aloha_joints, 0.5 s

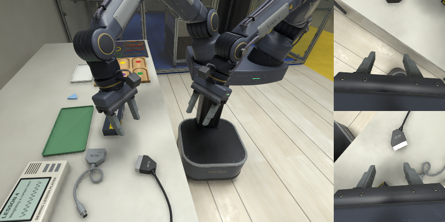R joints 39 41 8 66 -8 64 -91, 516 -487 925, 12 23 -97, 86 -51 -2, 63. L joints -43 69 9 71 -31 36 14, 463 -272 905, 23 -33 -92, -80 -60 2, 63. Torso joints 532. Camera 890 -399 1284, -76 5 -64, 4 100 2
[-0.743, 1.199, 0.152, 1.231, -0.543, 0.622, 0.248, 0.57, 0.674, 0.707, 0.132, 1.152, -0.133, 1.122, -1.583, 0.57, 0.532]

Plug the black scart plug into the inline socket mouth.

[-0.698, 1.433, 0.308, 1.032, -0.600, 0.509, -0.062, 0.57, 0.665, 1.054, 0.211, 0.703, -0.162, 1.329, -1.907, 0.57, 0.533]
